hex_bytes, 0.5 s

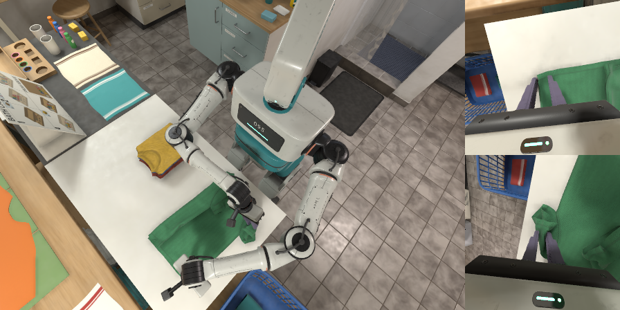R 144 952 158, 30 93 -22, -75 37 55, 20. L -92 964 -35, -13 99 -8, -71 -4 70, 29. Base. Camera 980, 6 90 44, 100 -7 0

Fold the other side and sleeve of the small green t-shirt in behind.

7FB8328048127F9806F28803863804800800800EFD800800800
